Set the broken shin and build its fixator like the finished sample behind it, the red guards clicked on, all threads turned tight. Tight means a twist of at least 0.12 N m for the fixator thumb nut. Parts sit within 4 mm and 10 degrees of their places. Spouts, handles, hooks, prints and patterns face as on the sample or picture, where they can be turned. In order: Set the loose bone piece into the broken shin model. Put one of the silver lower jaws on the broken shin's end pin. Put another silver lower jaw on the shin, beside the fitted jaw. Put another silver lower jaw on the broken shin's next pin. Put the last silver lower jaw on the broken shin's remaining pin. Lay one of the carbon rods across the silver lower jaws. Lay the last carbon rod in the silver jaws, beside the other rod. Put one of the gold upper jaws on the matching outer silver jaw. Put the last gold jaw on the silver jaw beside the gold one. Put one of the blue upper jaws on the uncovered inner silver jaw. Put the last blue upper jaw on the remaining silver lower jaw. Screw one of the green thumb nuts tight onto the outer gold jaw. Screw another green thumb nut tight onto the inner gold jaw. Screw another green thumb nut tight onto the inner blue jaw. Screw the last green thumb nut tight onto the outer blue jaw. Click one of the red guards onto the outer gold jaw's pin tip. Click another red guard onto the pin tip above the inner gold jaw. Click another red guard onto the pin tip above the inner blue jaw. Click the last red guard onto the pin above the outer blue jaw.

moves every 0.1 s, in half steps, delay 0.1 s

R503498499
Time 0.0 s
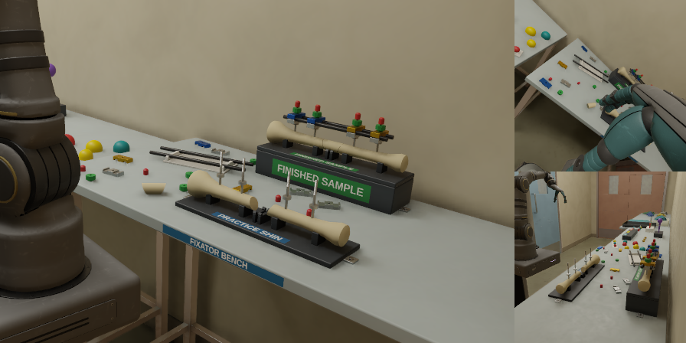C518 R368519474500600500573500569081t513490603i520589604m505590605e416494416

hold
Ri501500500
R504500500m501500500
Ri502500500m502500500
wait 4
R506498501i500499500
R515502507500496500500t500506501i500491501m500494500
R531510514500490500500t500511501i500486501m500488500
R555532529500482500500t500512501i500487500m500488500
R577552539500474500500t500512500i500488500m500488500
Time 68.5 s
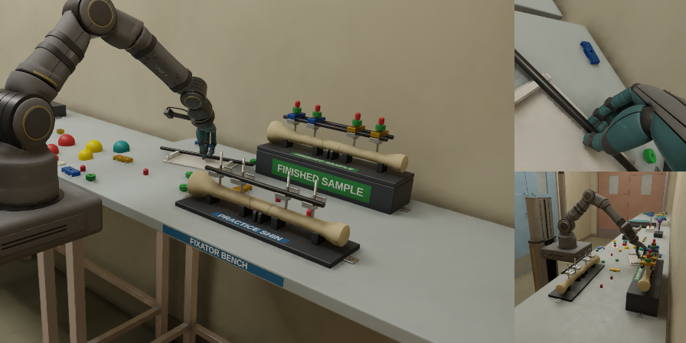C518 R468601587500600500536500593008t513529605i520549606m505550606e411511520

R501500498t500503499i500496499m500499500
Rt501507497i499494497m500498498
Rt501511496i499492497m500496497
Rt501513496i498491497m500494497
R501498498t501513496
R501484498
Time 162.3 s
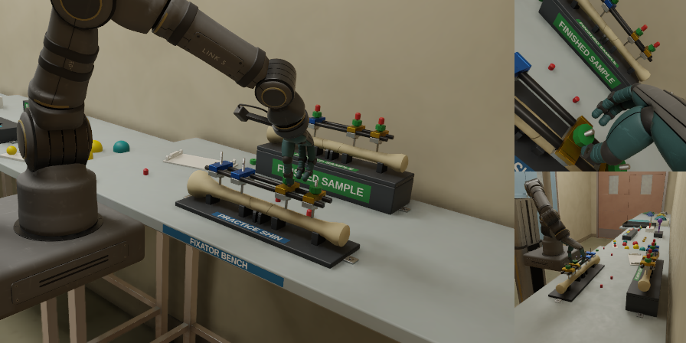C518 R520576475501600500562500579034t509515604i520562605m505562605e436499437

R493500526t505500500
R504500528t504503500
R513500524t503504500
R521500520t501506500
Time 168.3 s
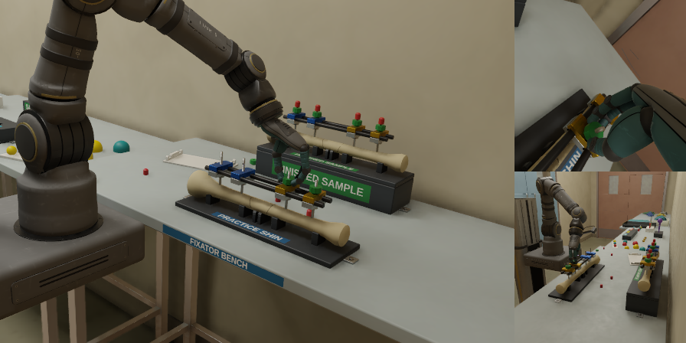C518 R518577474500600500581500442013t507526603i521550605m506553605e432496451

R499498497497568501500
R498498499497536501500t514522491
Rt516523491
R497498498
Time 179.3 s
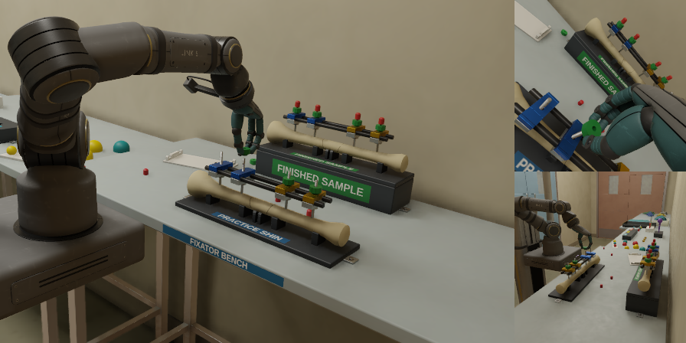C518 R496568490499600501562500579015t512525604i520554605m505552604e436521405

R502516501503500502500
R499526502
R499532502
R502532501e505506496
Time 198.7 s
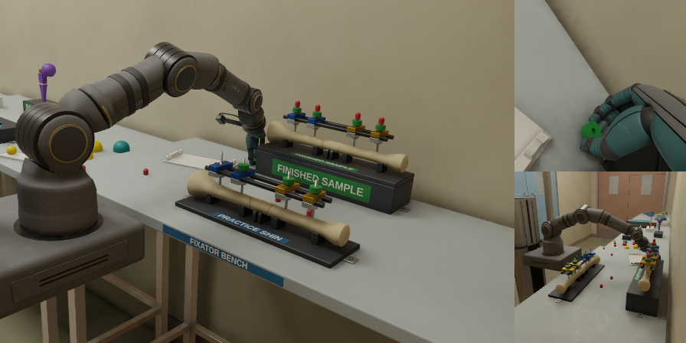C518 R503603588500600500540500592017t513522605i520553605m505551605e457533498

R497436486t501510497
R493414473500498500500t501508498m500496498
R491402450500496500500
R486408431499494502500
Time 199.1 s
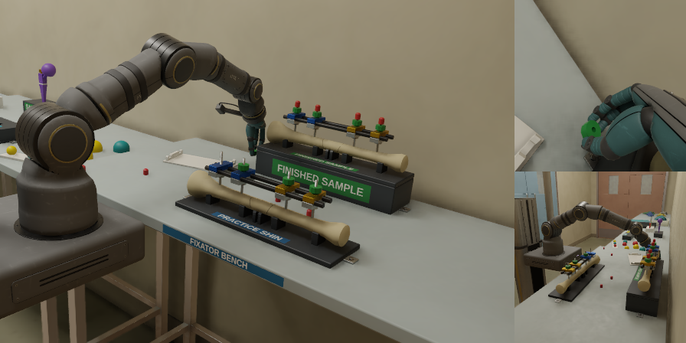C518 R502593586500600500540500592015t512524604i521552606m506550605e455527495

R482420410499492502500
R478432400499490502500t502510498i498494498
R476444392500490500500t502511497m499496498
R474454388500490500500t502512497i498493498m499495498
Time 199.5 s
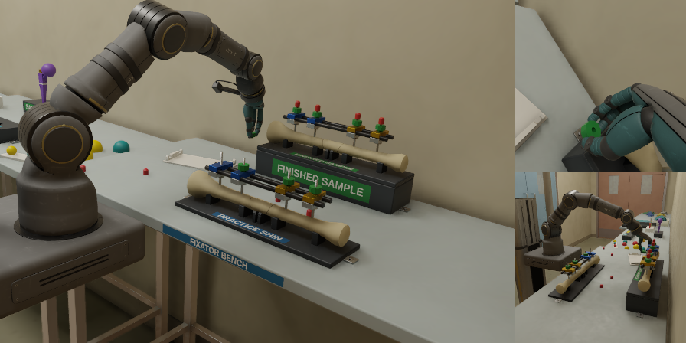C518 R499578571500600500536500593015t512523605i521552606m506550605e452512481

R474462384499490502500
R475470382499488502500
R475474382499488502500
R474478381499488502500
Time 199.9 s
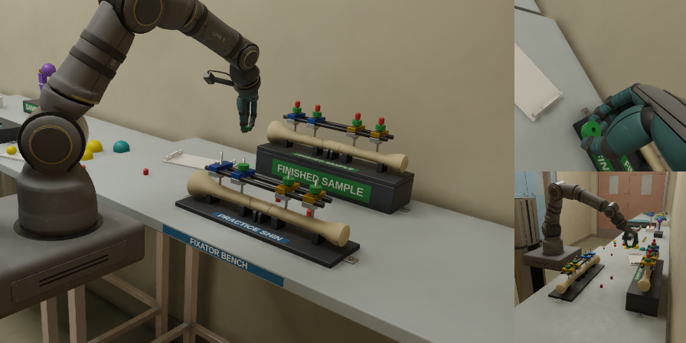C518 R495571550500600501530499595015t513523605i520552606m505550605e444501465

R474482381499490502500
R474488381499490502500
R474492381499488502500
R474494381499488502500
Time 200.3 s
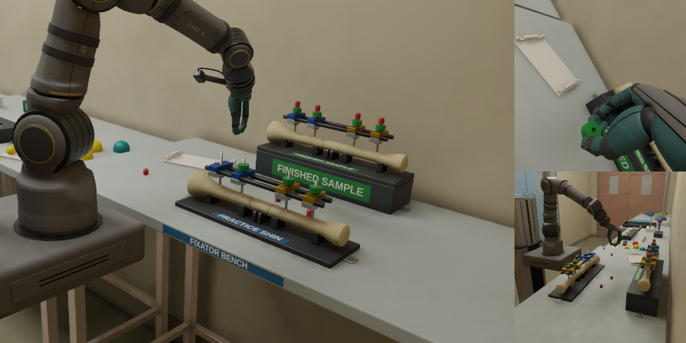C518 R490567529500600500523500597015t513523605i520552606m505550605e428495458

R475496382500488500500
R477500391500490500500
R483504415499492502500
R489508442499494502500
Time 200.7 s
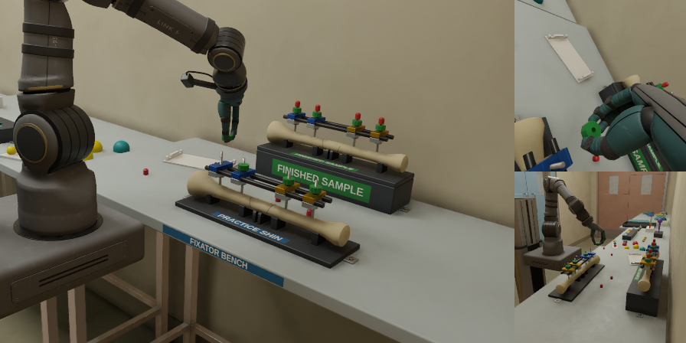C518 R486567507501600500517499599015t513523605i520552606m505550605e414493461

R494508471
R500504488t501508498i499494498m500498499
hold
hold
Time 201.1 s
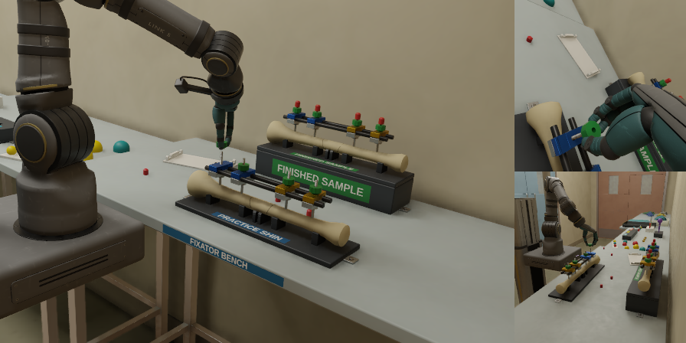C518 R484568500500600500514500599015t513523605i520552606m505550605e411494461

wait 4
R502500501
hold
hold
R502502501501500503500
R502502504501500505500
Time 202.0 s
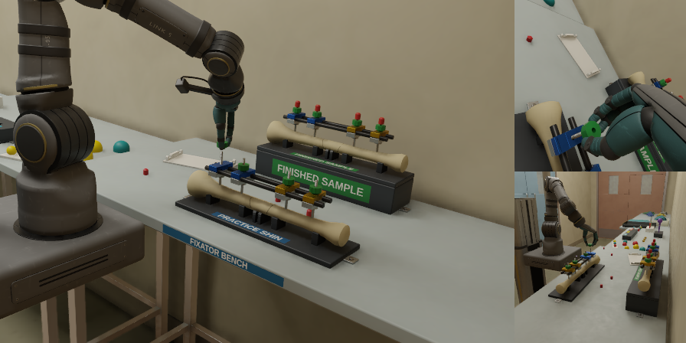C518 R484568500500600500514500599016t513523605i520552606m505550605e412494461

R502502504500500507500
R502502504500500507500
hold
hold
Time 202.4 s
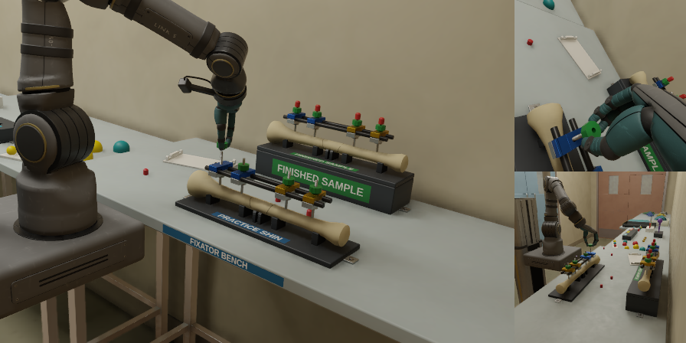C518 R484569500496600500514500599016t513523605i520552606m505550605e414493460

R502506501
R502514501
R502526501
R502534501
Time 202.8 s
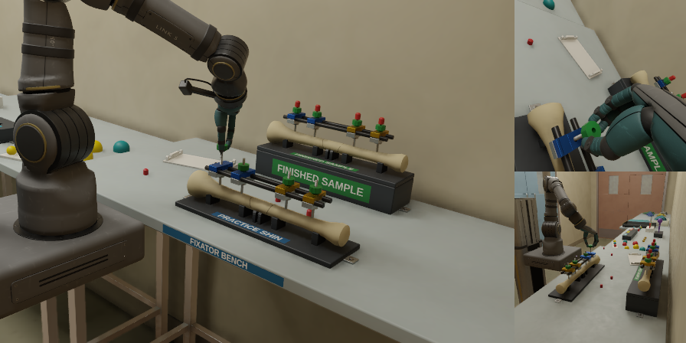C518 R484570501496600500514500599016t513523605i520552606m505550605e415493460

R502534501
R500526500
R500514500
Rt500508498m501499500
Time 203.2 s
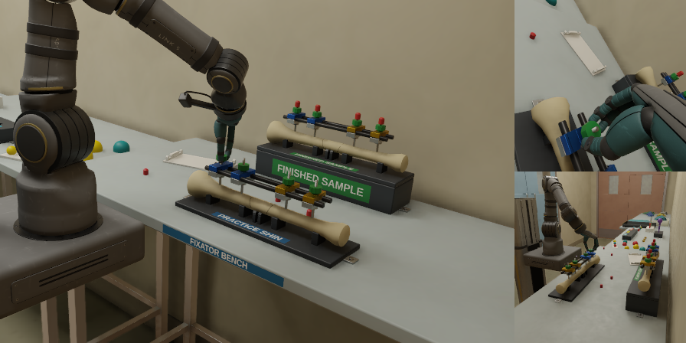C518 R484576501496600500514500599016t513523605i520552606m505550605e418493458

R502502501
Rt501510498i499493498m500498500
Rt501511497m500497499
R501502503t501509498i499494498
R502502513499500495500t500503500i500498500m500499500
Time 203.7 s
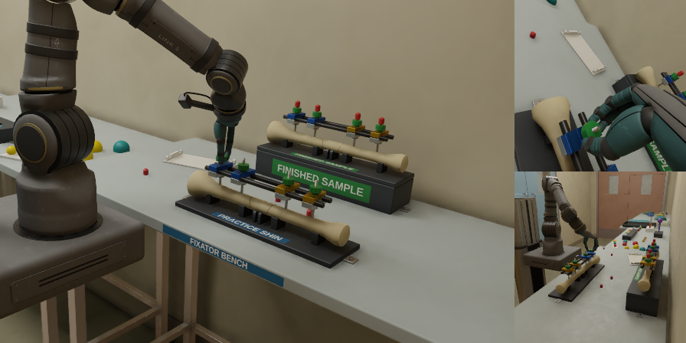C518 R484576501496600500514500599015t512523605i520552606m505550605e418493458

R500502523498500492500t500499500i500501500m500501500
R493502524500500493500i500502500m500503500
R489502519t500502499i500504500m500504500
R486504520t501504499i500504500m500504500
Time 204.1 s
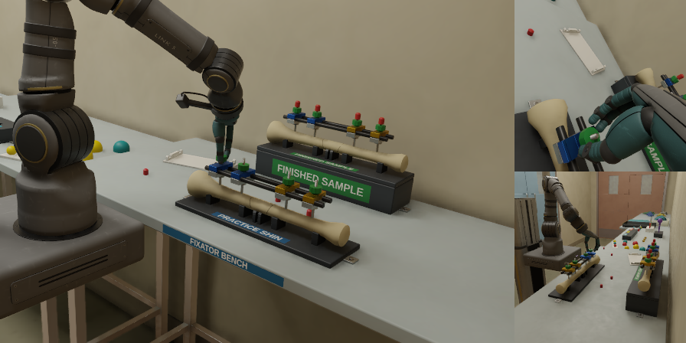C518 R484576503500600500514500599026t510514605i520553605m506551605e417493459

R488502523t502503499i500507500m500507500
R496502526t503503499i500508500m500509500
R507502527t502506499
R521502524t500507499
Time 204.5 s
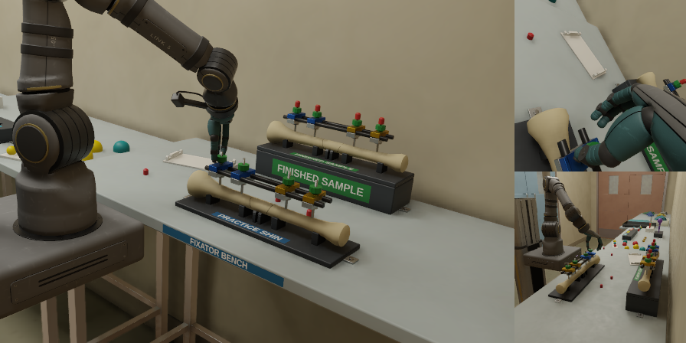C518 R481576506500600500514500599038t515510605i520560605m506560605e415493460

R529500518t497508499
R535500505t495506499
R534500490t492503500
R526502476t492498501
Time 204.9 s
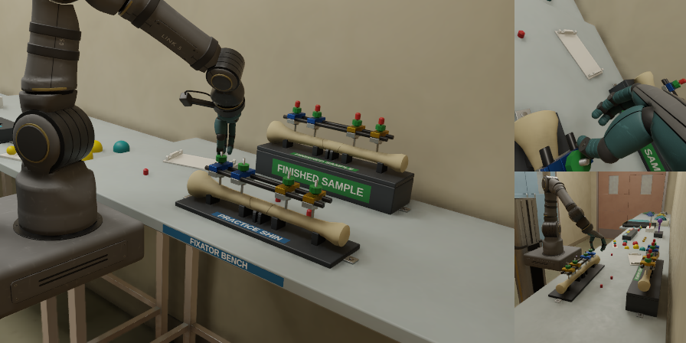C518 R485576509500600500514500599028t517522603i520562605m506562605e420493458

R514502469t493494501
R500502469t496492501
R489500475t499492501
R481500481t500493501
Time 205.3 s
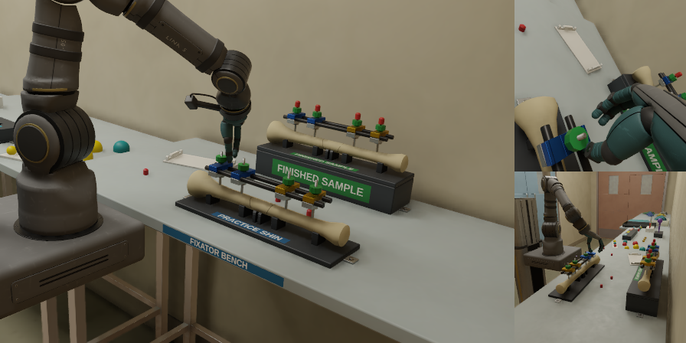C518 R488576505500600500514500599031t509518604i520562605m506562605e421493457

R477500488t502494501
R475500499t503497500
R478500510t503502500
R484500518t503504500
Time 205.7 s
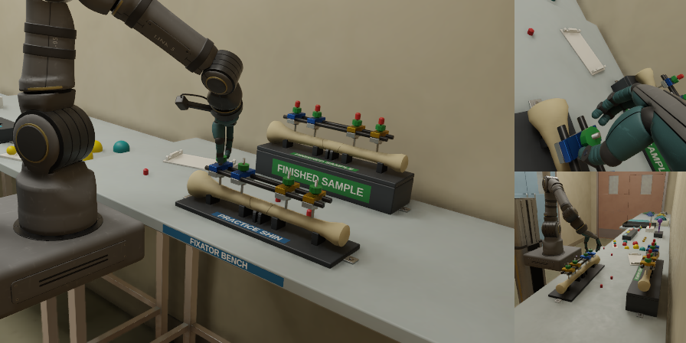C518 R483576503500600500514500599037t511512605i520562605m506562605e416493459

R491500523t502504500
R500500528t502505500
R510500530t501507500
R521500524
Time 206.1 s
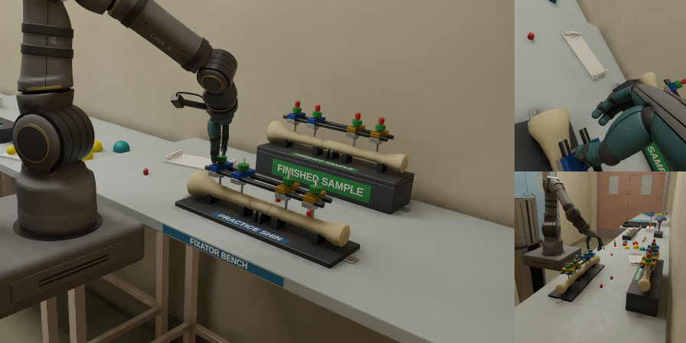C518 R481576507500600500514500599037t515512605i520562605m506562605e415493460

R530500516t497507499
R534500502t494505499
R535502488t493501499
R526502476t493497500
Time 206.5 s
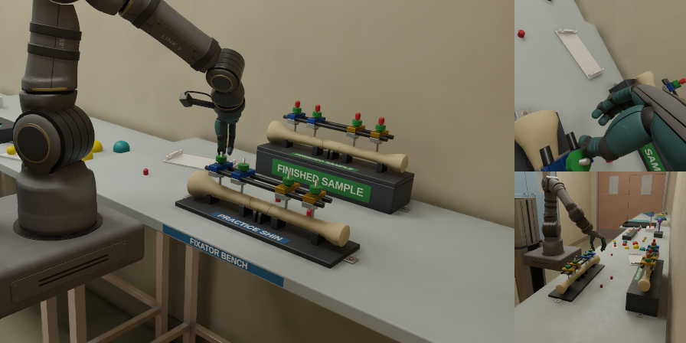C518 R486576509500600500514500599026t516523604i520562605m506562605e420493458

R513500471t495494500
R500500469t497493501
R489500475t499493501
R483500482t501494501
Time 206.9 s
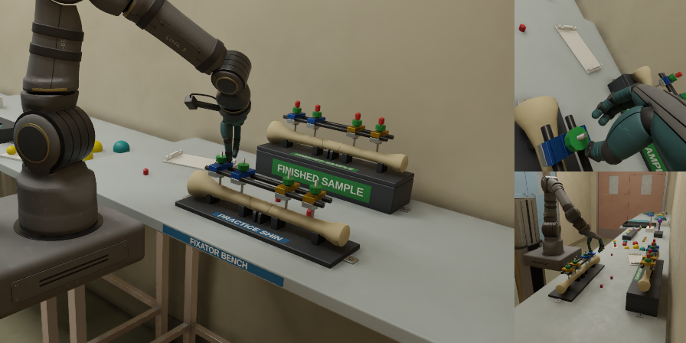C518 R488577504500600500514500599030t509520604i520562605m506562605e421493457

R477500491t502495501
R475500499t503496501
R476502509t504498500
R482500517t505500500
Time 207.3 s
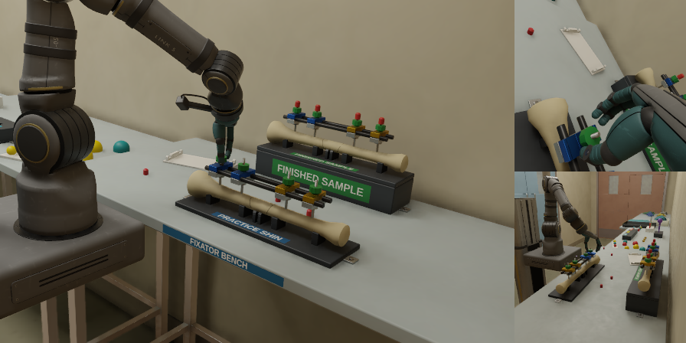C518 R484577503500600500514500599036t509513605i520562605m506562605e417493459

R490500524t505502500
R500500528t504504500
R510500527t502505500
R521500524t500507500
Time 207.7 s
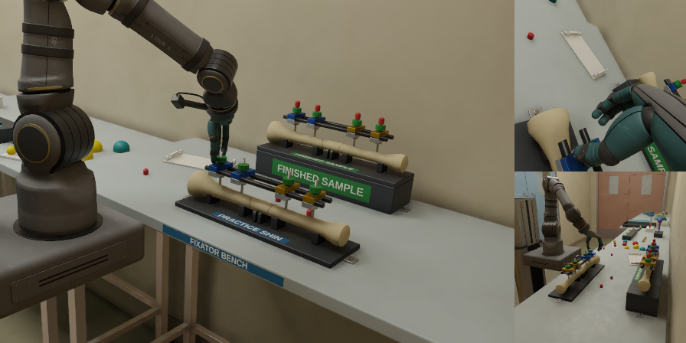C518 R481577507500600500514500599039t516511605i520562605m506562605e415493459

R528500515t497507499
R533500504t494506499
R535502488t492503499
R526502476t492498500
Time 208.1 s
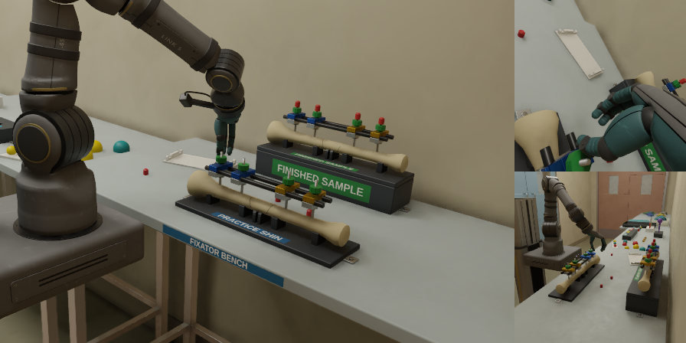C518 R485576509500600500514500599027t518522604i520562605m506562605e420493458

R514502469t493495501
R500502469t496493501
R490500473t498492501
R482500480t500493501
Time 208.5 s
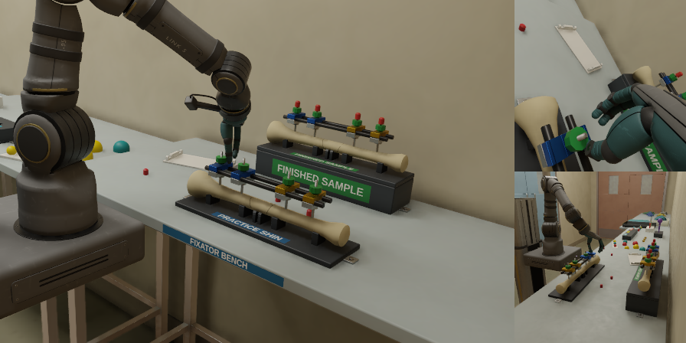C518 R488577505500600500514500599030t509520604i520562605m506562605e422493457

R477500488t502494501
R474500501t503497500
R478500510t503500500e474502517
R484500518t503502500e482502515
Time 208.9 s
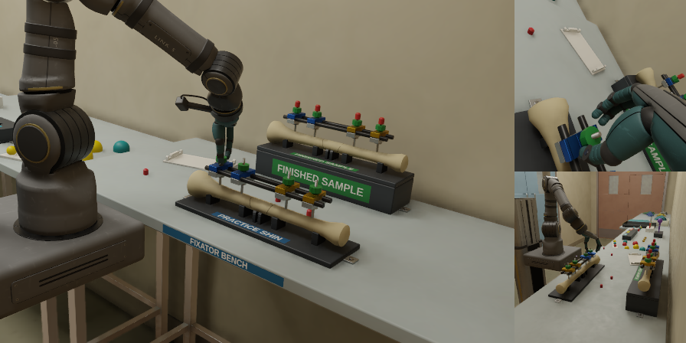C518 R483577503500600500514500599037t509513605i520562605m506562605e417493459

R490500524t504504500e492502509
R500500528t503505500
R511500528t502507500
R521500524t500508499
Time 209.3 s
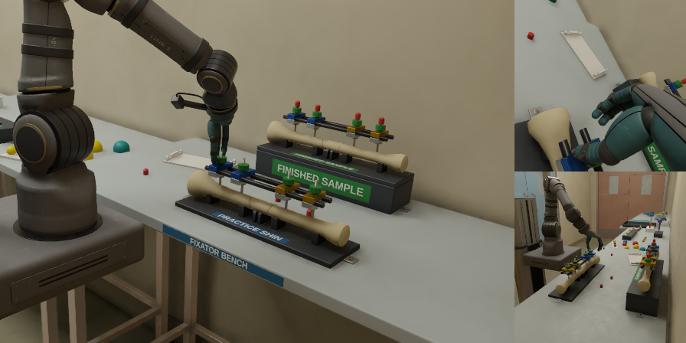C518 R481577507500600500514500599038t515512605i520562605m506562605e415494460

R529500518t497507499
R534500502t494505499
R534502490t493501500
R524502487t494498500
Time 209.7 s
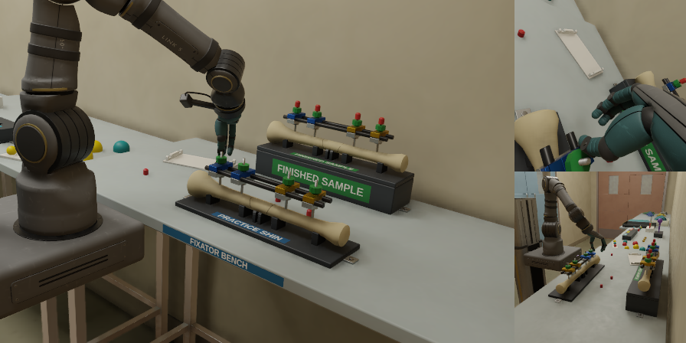C518 R486577509500600500514500599027t516523604i520562605m506562605e420494458

Rt495495501
Rt497494501
Rt498493501
Rt500494500
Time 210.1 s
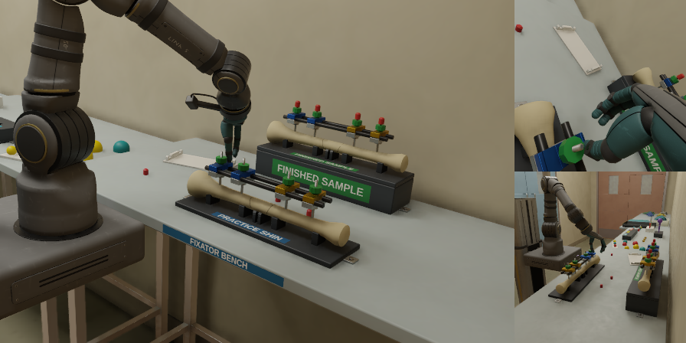C518 R488577508500600500514500599030t510520604i520562605m506562605e423494457

R501500498t501495500
R502500489t502496500
R501500479
R497500475t503497500
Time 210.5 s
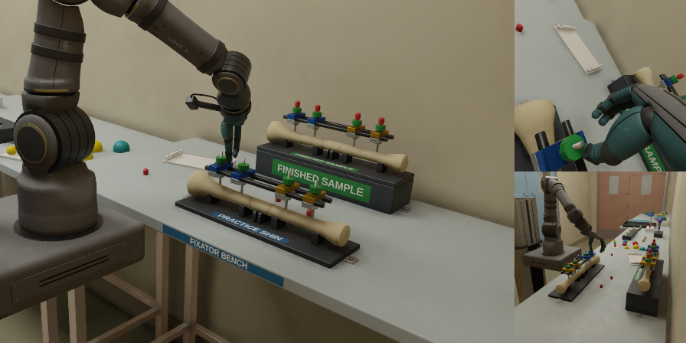C518 R488577507500600500514500599033t510516604i520562605m506562605e423494457

R489500475
R481500481t503498501
R477500488t504499501
R474500501t503501501
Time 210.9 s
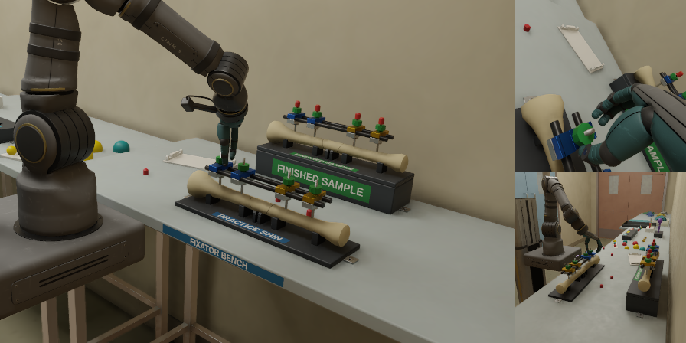C518 R486577503500600500514500599036t511514605i520562605m506562605e420494458

R478500510t503502500
R481500519
R486500524t507505500
R482500515t507507500
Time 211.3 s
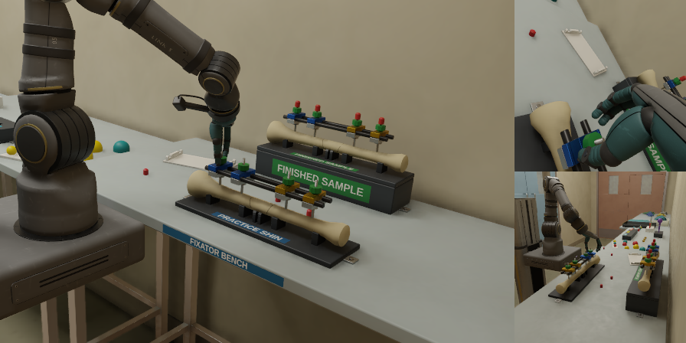C518 R482577504500600500514500599039t511511605i520562605m506562605e415494460

R479500499t504508499
R492500479
R510500468t499502500
R528500470t497499500
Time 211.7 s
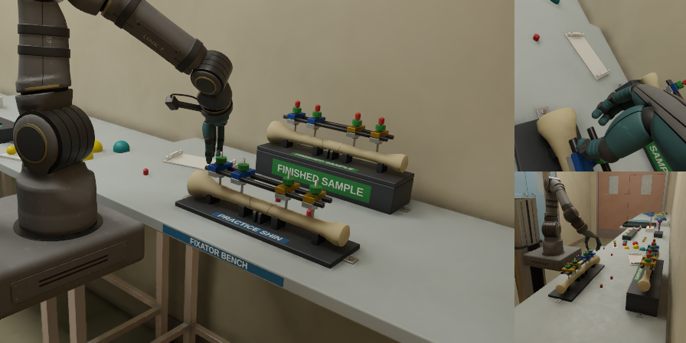C518 R479577503500600500514500599031t516519604i520562605m506562605e412494461

R532500482500498500500t497500500i500498500m500498500
R523500493500490500500t498503500i500497500
R510500499500478500500t499500500i500498500
R503500499498456499500
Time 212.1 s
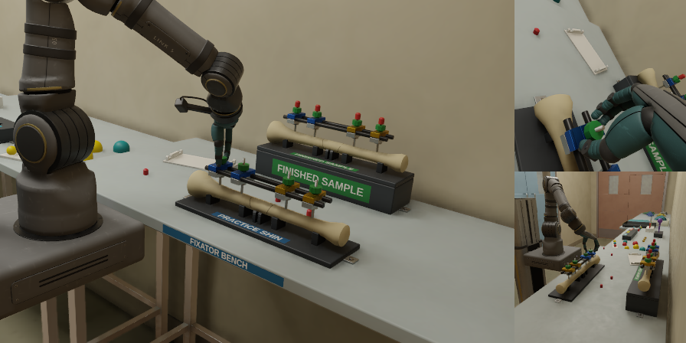C518 R484577500500600500510500599028t513520604i520560605m506561605e416493459

R502498501500434500500
R502500501500420500500
R502500501500420500500t500502500i500497500m500498500
R502500501500436500500t500504500i500495500m500495500
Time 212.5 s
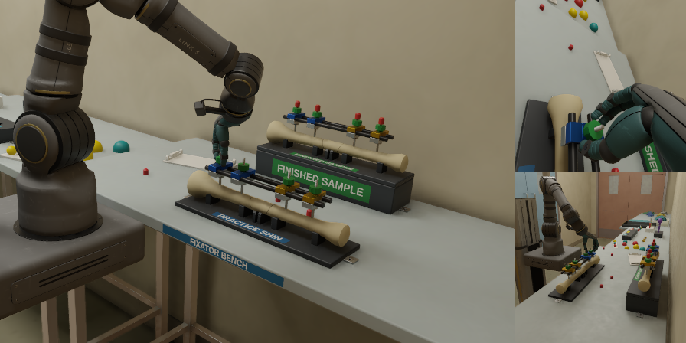C518 R484577500500600500470500595029t513518604i520560605m506560605e427494455

R502498501500456500500i500495500
R502500501500478500500t499504500i500495500m500495500
R500500500t499504500m500495500
Rt500504500i500500499m500495500
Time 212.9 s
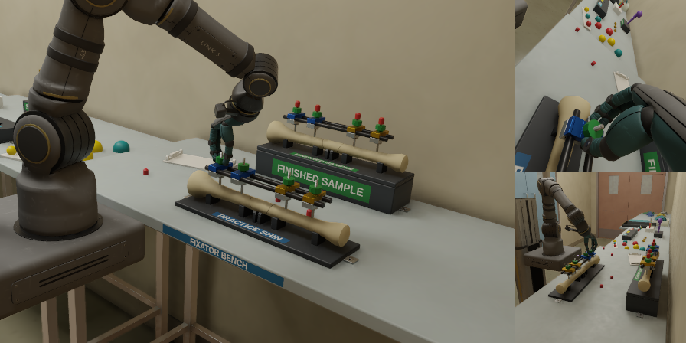C518 R484577500500600500446500584020t513523604i520555606m506555605e435496453

Rt500503499i500497499m500498499
Rt501513496i499492498m499494497
Rt502518494i499489497m499491496
hold
Rt502517494i499490497m500491496
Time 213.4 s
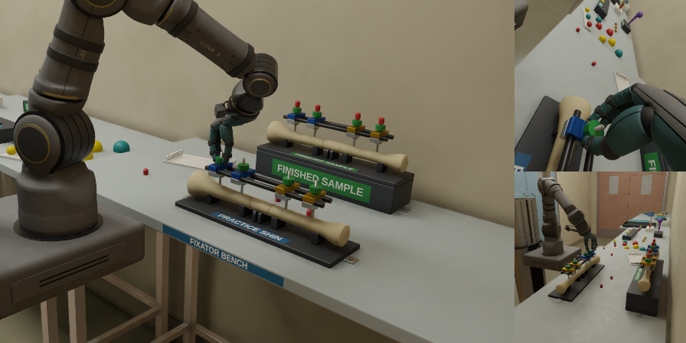C518 R484577500500600500446500584016t513525604i520553605m505553605e436497453

Ri498490497
R500498500500502500500
R500498500500516500500
R500498500500536500500
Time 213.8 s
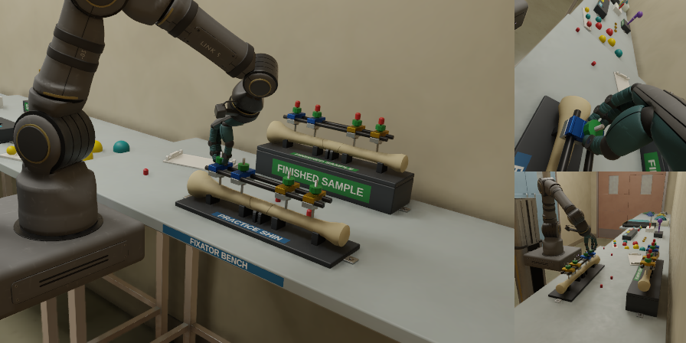C518 R484577500500600500447500585015t513525604i520553605m505553605e435496453

R500498500500570500500
R500498500500598500500
R500498500500616500500
R502498501500624500500t502520493i498489496m500491496e374500557
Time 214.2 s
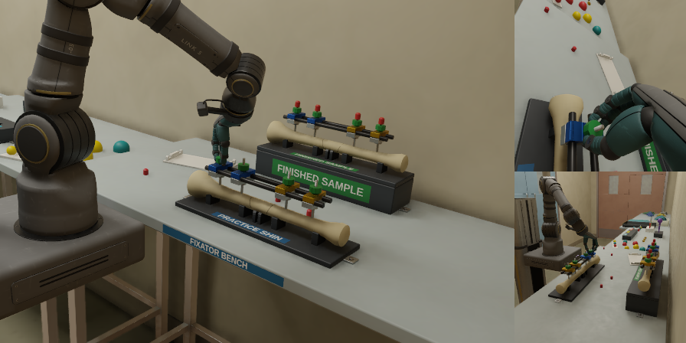C518 R484577500500600500481500598015t513525604i520553605m505552605e425494456

R502500501500626500500t503522492i498488496m500489496
R502500501500628500500t503525490i498487495m500488495e371530574
R500498500500626500500
R502498501500626500500e379578611
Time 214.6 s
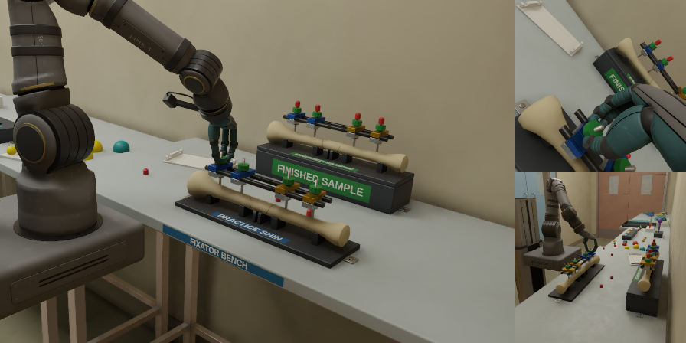C518 R484577500500600500557500582014t512525604i520552605m506552605e402496466

R502496501500626500500t505525490
R502498501500626500500e413652655
R502500501500626500500t506518494i497491497m499491496
R503500499500620500500t507517494i497492497
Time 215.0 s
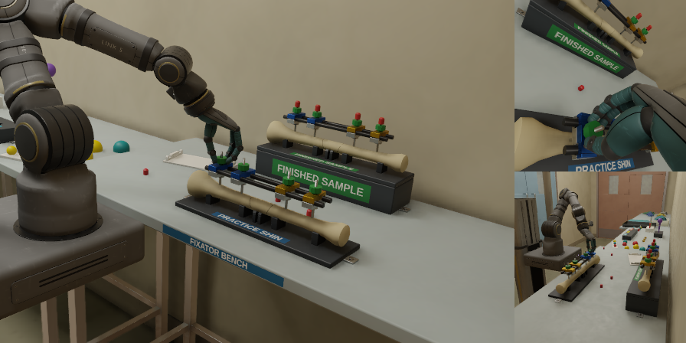C518 R484577500500600500598500517014t510526604i521551605m506553605e382514488

R501500498500598500500e508588568
R502500497500570500500t509519494i498491497m499490495e516532531
R501498498500538500500t510521492i498489496m499489494
Rt511523491i498488496m498488494
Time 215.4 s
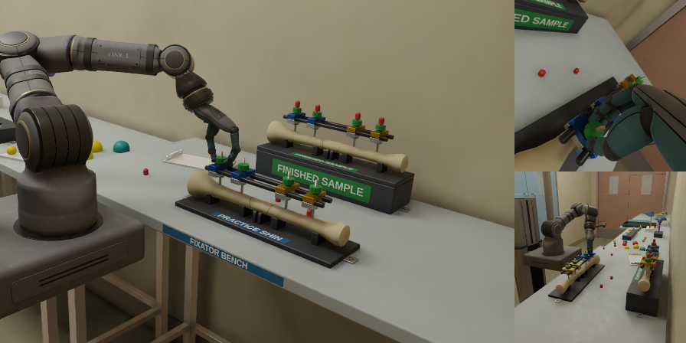C518 R484577500500600500590500456014t508526604i520552605m506553605e381533504

Rt512525489i497488495m498487494
hold
Rt513524490i497487495
R501498498500502500500
